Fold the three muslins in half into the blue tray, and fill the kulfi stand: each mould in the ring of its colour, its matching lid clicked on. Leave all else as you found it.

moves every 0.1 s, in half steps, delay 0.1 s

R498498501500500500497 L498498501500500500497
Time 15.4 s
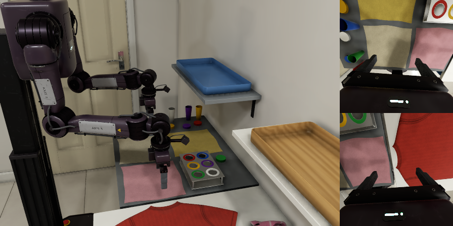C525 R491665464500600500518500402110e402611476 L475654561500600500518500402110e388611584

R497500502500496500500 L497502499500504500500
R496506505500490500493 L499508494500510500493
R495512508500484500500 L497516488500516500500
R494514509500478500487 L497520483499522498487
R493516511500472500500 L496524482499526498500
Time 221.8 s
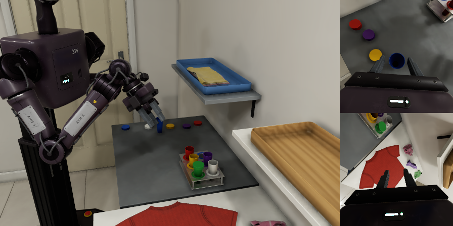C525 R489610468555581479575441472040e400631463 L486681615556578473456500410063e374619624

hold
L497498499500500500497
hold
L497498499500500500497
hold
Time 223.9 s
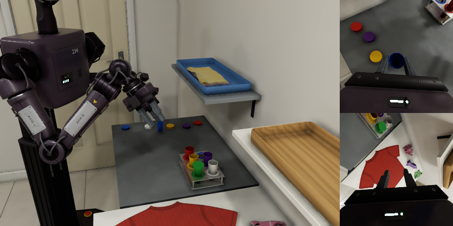C525 R489610468555581479575441472040e400631463 L487678614556578473456500410041e374618625

L544462442500498500500
L550470432
L552476428
L551482426500498500500
L551486426
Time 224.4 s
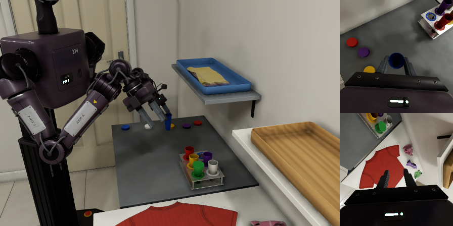C525 R490610468555581479576441471040e400631463 L500669598556578473457500410041e386623627

L551488426499498498500
L551492426499498498500
L553496425500496500500
L554494427
L555494429502496499500
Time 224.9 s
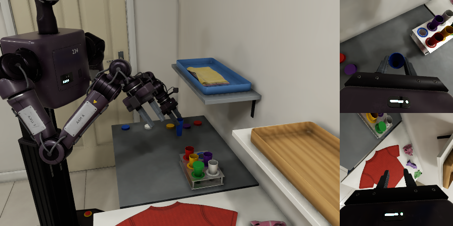C525 R489610468555581479575441472040e399631463 L515667578557578475460500408041e405630623

L555496429500496500500
L553496425499496498500
L549496423499496498500
L544496422500496500500
L537496419
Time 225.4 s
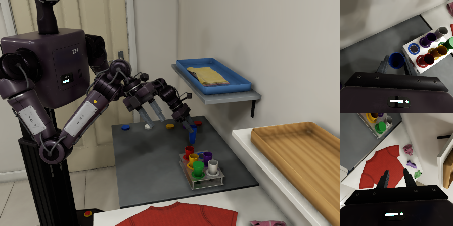C525 R490610468555581479575441472040e399631463 L530666558558578477463500407041e424634612

L530498416
L521498424499504498500
L514498438
L506498456500504500500
L502496473
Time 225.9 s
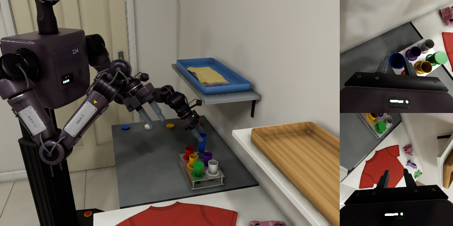C525 R490610468555581479575441471040e399631463 L539666537558578477463500407041e436634602

L500498488
L498498497499502498500
L497498499
hold
hold
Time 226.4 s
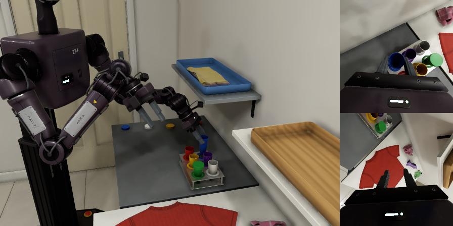C525 R489610468555581479575441472040e399632463 L540666534557578476461500408041e438633600

L497504499
L496510500
L497516502
L498520501
L498522501
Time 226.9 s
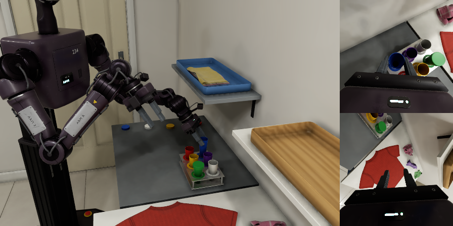C525 R489610468555581479575441471040e399632463 L539669534557578476461500408041e438633601

L497524499
L497526499
L497526499
L497520499
L497516499
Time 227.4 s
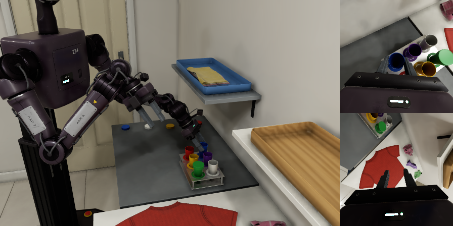C525 R489610468555581479575441471040e399632463 L540677534557578475461500408041e437633602

L497512499
L497506499
hold
hold
L498498501502500499511
hold
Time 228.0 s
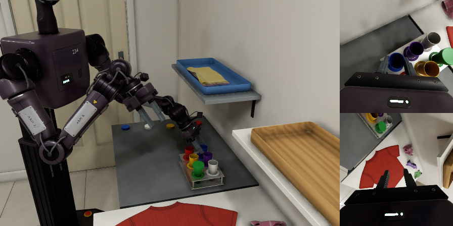C525 R489610468555581479575441471040e399632463 L539679534557578476461500408041e437633603

L497498499
hold
hold
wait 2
L496492500
L492486502
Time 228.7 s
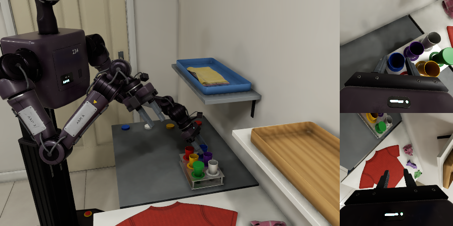C525 R489610468555581479575441471040e399632463 L539679534558578476461500408052e437633603

L490476504
L486468504
L484466505
L486468504
L489474502
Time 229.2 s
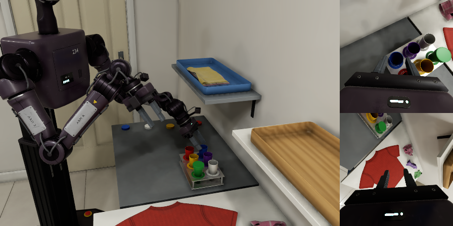C525 R489610468555581479575441472040e399632463 L537673535558578476461500408052e435633604

L492482502
hold
L497496499
hold
hold
L491492515500494500500
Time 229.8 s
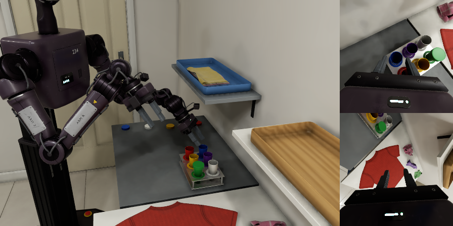C525 R489610468555581479576441471040e399632463 L536669536558578476461500408052e434634604

L485486533500488500500
L479482553500482500500
L472484566500476500500
L469490573500470500500
L470498574500468500503
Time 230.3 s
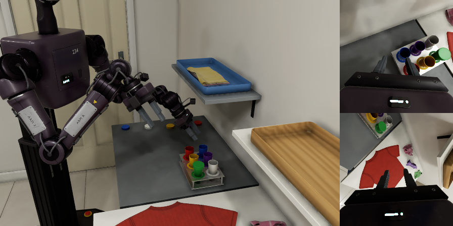C525 R489610468555581479575441472040e399632463 L532666546560578484474500404052e428634609

L471504572500468500500
L472504569500468500506e478482544
L472506566500468500500e483480541
L473506563500468500508e485480537
L472508562501470502500e489480535
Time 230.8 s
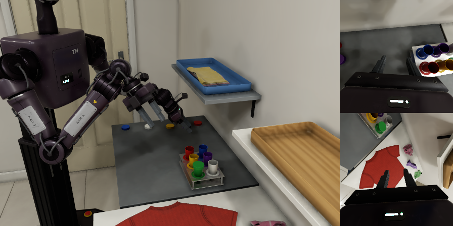C525 R489610468555581479576441471040e399631463 L524667566562578502504500400058e419630620

L471508560501470502500e492478533
L471508560502468499500e492478533
L468510559502468499500e493478530
L466510559500468500500e492476529
L464510560500468500503e491476527
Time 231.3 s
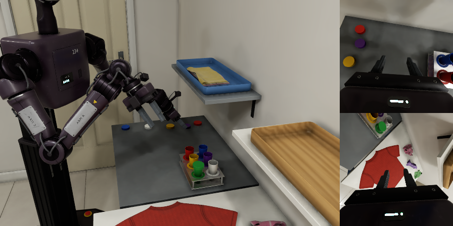C525 R489610468555581479576441472040e399632463 L517670583559578521533500406060e415624630

L459510560500468500500
L454510559500468500500
L451512558500468500500
L447514556503468501500
L444514553503468501500
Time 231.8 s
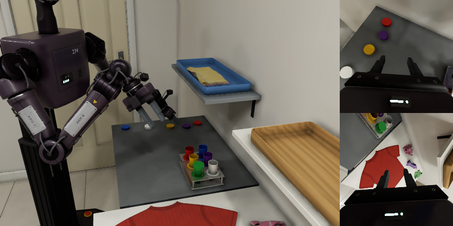C525 R489610468555581479576441472040e399631463 L507673598551579535557499418063e410617638

L441514553500468500500
L440516551500470500500
L436516549500468500500
L434516545500468500500
L433518543501468502500
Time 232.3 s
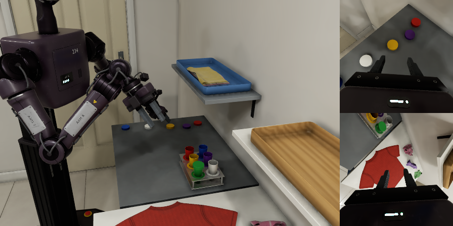C525 R489610468555581479575441472040e399631463 L490678614536579550581500441063e405610644

L433518543501468502500
L432518542500470500500
L439514535502474499500
L448512527502478499500
L464508517500484500500
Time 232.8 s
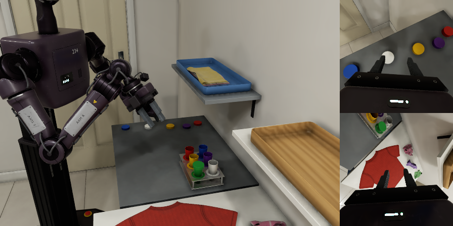C525 R489610468555581479575441472040e399631463 L472683625521579558594500466063e399605646

L476504510500490500500
hold
L496500500500498500500
hold
hold
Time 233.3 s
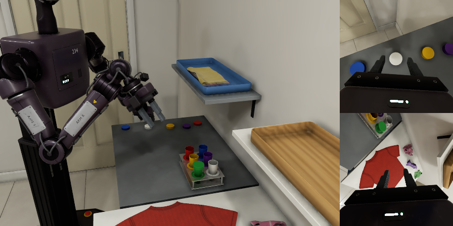C525 R489610468555581479575441471040e399631463 L467685628516579560597500475063e396605646

L498506501
L498514504
L499520505
L501524506
L500524507
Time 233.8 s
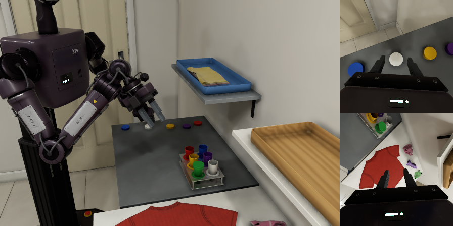C525 R489610468555581479575441472040e399631463 L467688629515579560597500475063e396606645

L500524507
L499524505
L499524505
L500518504
L500512504
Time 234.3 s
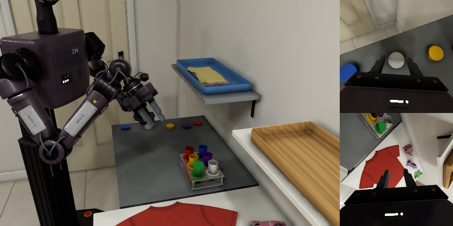C525 R489610468555581479575441472040e399631463 L468695631516579560597500475063e395610642

L498506501
hold
hold
L499498498500500500494
hold
hold
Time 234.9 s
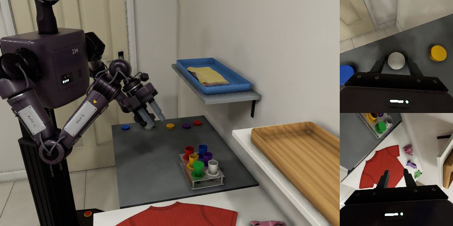C525 R489610468555581479575441472040e399631463 L468697631516579559597500475063e395611641

hold
L497498499500500500494
hold
L497498499500500500494
hold
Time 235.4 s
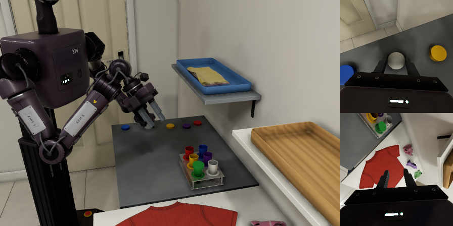C525 R489610468555581479575441472040e399631463 L468697631515579559597500475051e394611641

hold
L498498501500500500494
hold
L497498499
hold
hold
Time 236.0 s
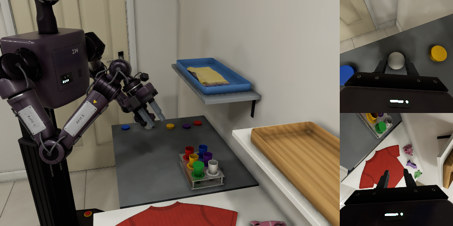C525 R489610468555581479575441472040e399631463 L468697632515579559597500475048e394611641

L499498498
L501488497
L503472493
L514460484502504499500
L530452468502508499500
L545452454500516500500
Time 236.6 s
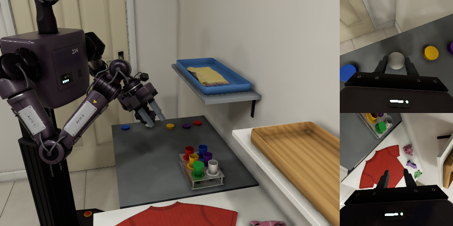C525 R489610468555581479575441472040e399631463 L470691629517579560596500473048e396610643

L556458442500524500500
L558466438500530500500
L558472438500532500500
L554478439500532500500
L552482440500532500500
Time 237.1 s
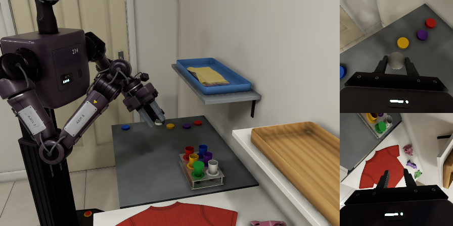C525 R490610468555581479575441472040e399631463 L486681613531579554587501450048e408610644

L551484438499532498500
L550486439497532499500
L551486438498532501500
L549486435500532500500
L548486433499534498500
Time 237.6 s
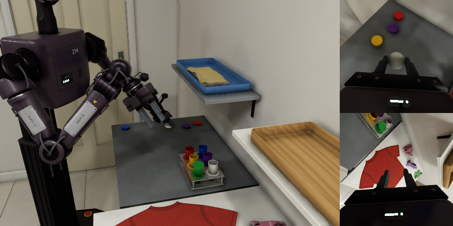C525 R489610468555581479575441472040e399631463 L501678597545579542568501426048e416615640

L548486433499534498500
L549486430500532500500
L547486427500532500500
L545486423500532500500e529524463
L544484422499532498500
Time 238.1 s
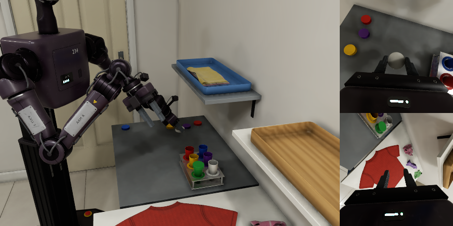C525 R489610468555581479576441472040e399631463 L515674578556579526542501409048e424621632

L543484425499532498500
L540486424498532501500
L540486424498532501500
L537488423499532498500
L536488421499532498500
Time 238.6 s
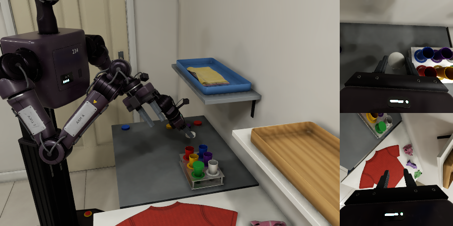C525 R489610468555581479575441472040e399631463 L527671557561579508513500401048e431628620

L536488417500532500500
L537490414500532500500
L533492412500532500500
L531494408499530498500e547496443
L528496408499526498500e550490444
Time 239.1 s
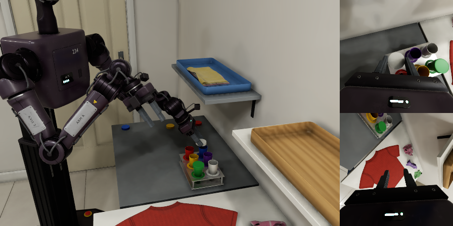C525 R490610468555581479575441472040e399631463 L537669533560579489482500402048e440631605

L526498409500524500500
L524500408500522500500
L519502416500518500500
L514504428499514498500
L509502445499512498500
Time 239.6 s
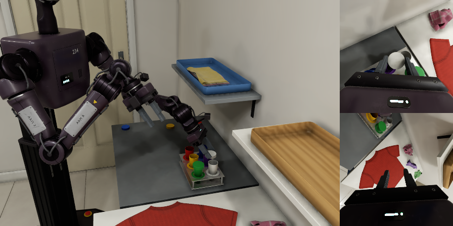C525 R490610467555581479575441471040e399631463 L545670509557579477463500407048e451628589

L504500465500508500500
L501500483500504500500
L499500494
hold
hold
hold
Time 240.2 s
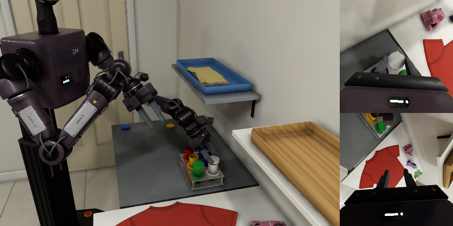C525 R489610467555581479575441471040e399631463 L546671502556579474458500409048e455626583

L498500501
L498504501
L497506499
L496506500
L497508502
L498508501
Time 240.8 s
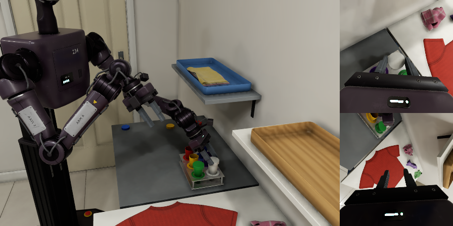C525 R489610467555581479575441471040e399631463 L546672502556579474458500409048e454626583

L498508501
L497506499
L497506499
hold
L498500501
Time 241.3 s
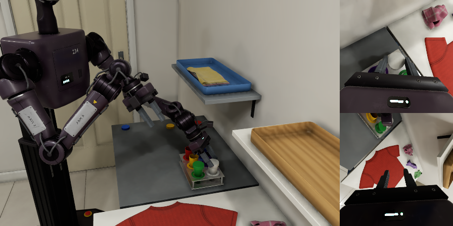C525 R489610467555581479575441471040e399631463 L546675502556579474458500409048e454626583

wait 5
L497500502
hold
hold
hold
L498506501
L497510502501500502500
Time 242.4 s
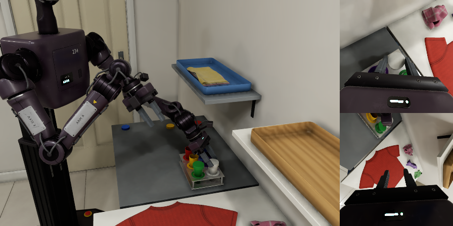C525 R489610467555581479575441471040e399631463 L546675502556579474458500409048e454626583

L494516501502500503500
L495520503
L493524504503500505500
L493528504
L491534505504500507500
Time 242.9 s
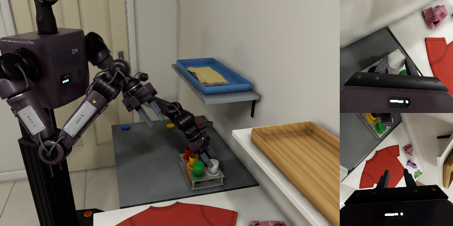C525 R489610468555581479575441471040e399631463 L546675502556579474458500409048e454626582

L490538506
hold
hold
hold
L494530506
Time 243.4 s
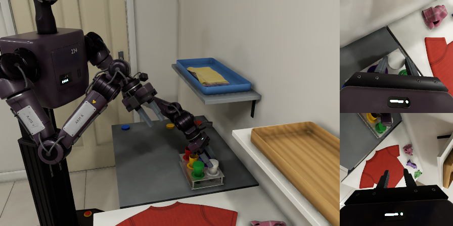C525 R489610467555581479575441471040e399631463 L546676502556578474459500409049e454626582

L493524504
L494516506503500505500
L496508505502500503500
L498502504501500502500
L497494502502500499500
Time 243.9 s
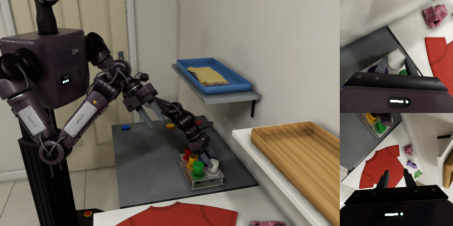C525 R489610467555581479575441471040e399631463 L546676502555579474459499409048e454626582

L498490501
L500486500
hold
hold
hold
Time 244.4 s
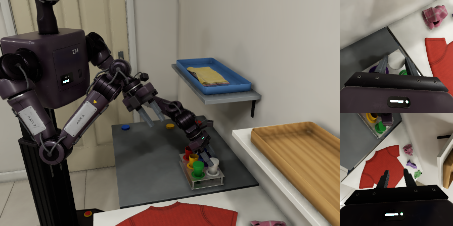C525 R489610468555581479575441472040e399631463 L546674502556579475459500409048e454626582

hold
hold
L497496499
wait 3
L498502501
L498504501
L497506499
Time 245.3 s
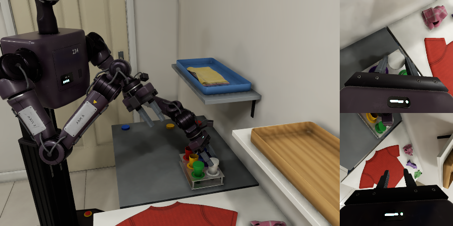C525 R489610467555581479575441471040e399631463 L546674502556579475459500409048e454626582

L497506499
hold
hold
hold
L497498502499500498510
L497498502499500498509
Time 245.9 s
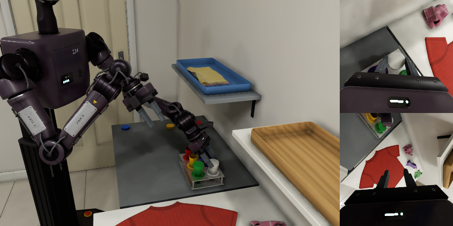C525 R489610467555581479575441471040e399631463 L546675502556579475459500409048e454626582

hold
hold
hold
hold
L497496499
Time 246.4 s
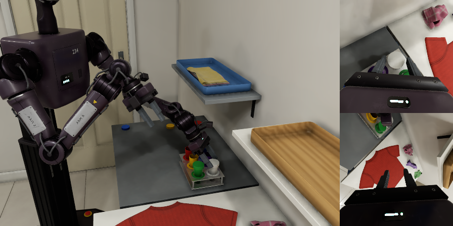C525 R489610467555581479575441471040e399631463 L546675502556579474459500409057e454626583

L496490500
L492482502
L489474505
L487470506
L487470506
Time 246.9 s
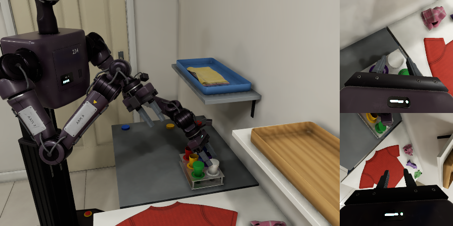C525 R489610467555581479575441471040e399631463 L545672503556579474459500409057e453627584

L489474505
L490480504
L494488501
L496494500
hold
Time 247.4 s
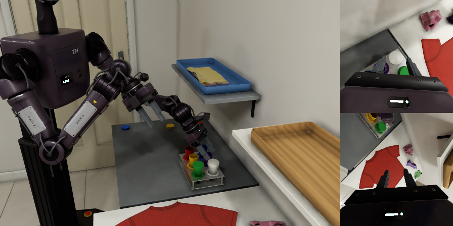C525 R489610467555581479575441471040e399631463 L543666504556579474459500409057e452628585

hold
L491496515500498500500e502498511
L483492534500496500500
L479488553500494500500
L473488568500490500500
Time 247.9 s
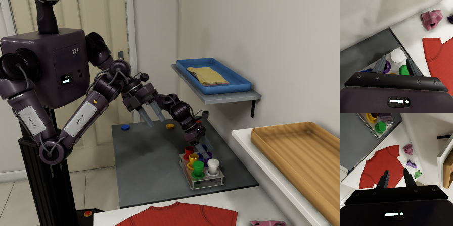C525 R489610467555581479575441471040e399631463 L541666507557579475460500408057e451628588

L473494578500488500500
L473498582500488500500
L473502587500488500500
L473502587500488500503
L473502587500486500500
